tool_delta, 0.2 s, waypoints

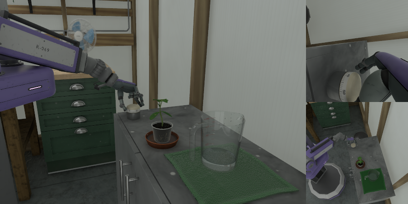R -88 327 988, 40 80 -45, 74 0 67, 78, tips 15 1 122, 24 94 122, 7 94 123, -9 31 78, -19 32 70. Camera 1183, 0 30 95, 100 0 0

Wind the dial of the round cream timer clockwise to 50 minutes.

R500500500500500500501t500500500i500499500m500500500r500500499l501500500
